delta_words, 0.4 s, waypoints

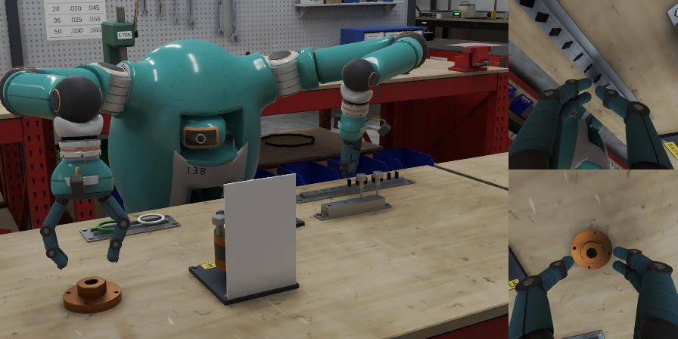R -261 383 963, 2 99 -15, -98 -1 -20, 58, tips 0 -38 145, 12 37 146, -12 37 146. L 209 405 1526, -6 96 27, -33 24 -91, 5, tips 0 12 146, 12 -11 147, -12 -10 146. Base. Camera 1320, 0 26 97, 100 2 0

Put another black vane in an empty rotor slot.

R right 0 open 1t500500500i500499500m500500500 L down 21 tipaway 0 open 1t500500500i500500500m500500500 B500500500
